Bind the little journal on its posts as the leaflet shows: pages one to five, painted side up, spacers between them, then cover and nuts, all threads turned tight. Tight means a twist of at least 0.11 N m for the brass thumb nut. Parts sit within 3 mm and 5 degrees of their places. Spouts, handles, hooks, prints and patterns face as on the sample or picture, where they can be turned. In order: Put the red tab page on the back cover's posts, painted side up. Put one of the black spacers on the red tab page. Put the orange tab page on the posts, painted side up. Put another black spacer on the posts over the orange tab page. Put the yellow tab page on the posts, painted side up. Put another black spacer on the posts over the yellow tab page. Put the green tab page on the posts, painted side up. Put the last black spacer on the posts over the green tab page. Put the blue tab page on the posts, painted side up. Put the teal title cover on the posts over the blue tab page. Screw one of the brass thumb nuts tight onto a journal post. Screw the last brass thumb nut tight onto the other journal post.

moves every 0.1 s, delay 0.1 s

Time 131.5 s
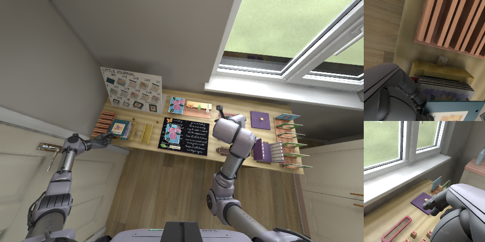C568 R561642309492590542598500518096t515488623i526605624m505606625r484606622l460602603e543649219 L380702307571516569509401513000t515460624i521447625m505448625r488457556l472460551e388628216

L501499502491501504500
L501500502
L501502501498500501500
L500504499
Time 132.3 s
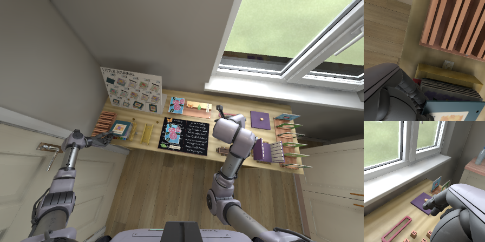C568 R561642310492590542598500518096t515488623i526605624m505606625r484606622l460602603e543649219 L381703308570529565515405526000t515460624i521447625m505448625r488457556l472460551e390629218

L500502500500501500500
L499502500500502500500
L499502501500502500500
L500501501500500500500
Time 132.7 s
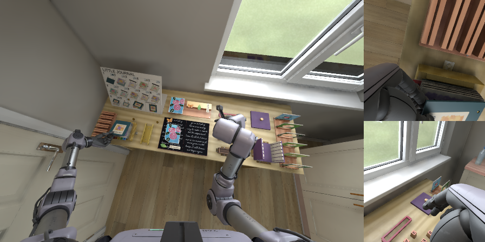C568 R561642309492590542598500518096t515488623i526605624m505606625r484606622l460602603e543649219 L380704308571528564515404525000t515460624i521447625m505448625r488457556l472460551e391630219

L501501501500498500500
L501501499
hold
hold
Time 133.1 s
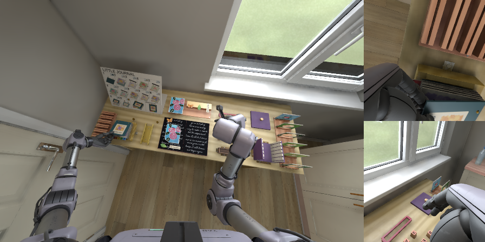C568 R561642309492590542598500518096t515488623i526605624m505606625r484606622l460602603e543649219 L381705308571528565515404525000t515460624i521447625m505448625r488457556l472460551e391630219

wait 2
Lt501491497i500506498m500504498
Lt499500500i500501500m500501500
Lt500501500i500499500m500499500
hold
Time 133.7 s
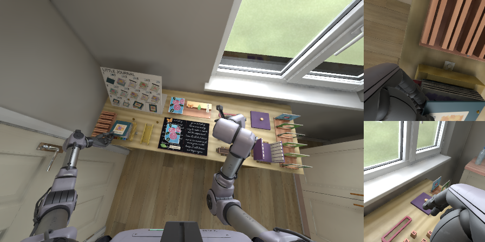C568 R561642309492590542598500518096t515488623i526605624m505606625r484606622l460602603e543649219 L381705308571528565515404525000t515461624i521446626m505447625r488457556l472460551e391630219

Lt500500499i500499499m500499499
Lt500501500i500499500m500499500
Lt500501500i500498500m500498500
Li500499500m500499500
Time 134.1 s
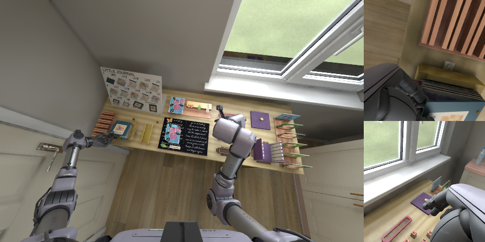C568 R561642309492590542598500518096t515488623i526605624m505606625r484606622l460602603e543649219 L381705308571528565515404525002t515463624i521445625m505446625r488457556l472460551e391630219

L500499501
L500498500t500499500
L499498497
L498500492
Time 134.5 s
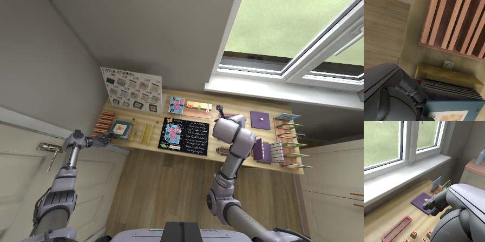C568 R561642310492590542598500518096t515488623i526605624m505606625r484606622l460602603e543649219 L381704308571528565515404525003t515463624i521444625m505445625r488457556l472460551e391630219

L498503489
L499507490
L499510492
L499511493
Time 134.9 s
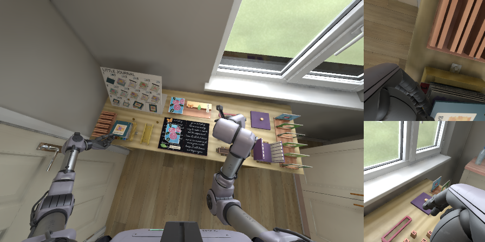C568 R561642309492590542598500518096t515488623i526605624m505606625r484606622l460602603e543649219 L380706304571528565515404526003t515462624i521444625m505445625r488457556l472460551e390629216

L499509492
L498506488
L497498482
L498488477t500501500i500499500m500498500r500502505l500501504
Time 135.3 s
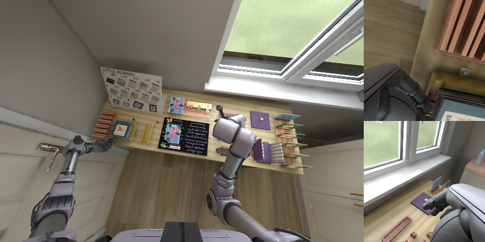C568 R561642310492590542598500518096t515488623i526605624m505606625r484606622l460602603e543649219 L379709299571528565515404525002t515462624i521444625m505445625r488457556l472460551e390630214

L503477474r500501505l501502505
L511467473r500500506l501502506
L514470479t500501500i500499500r500501506l500501504
L509485490l500500503
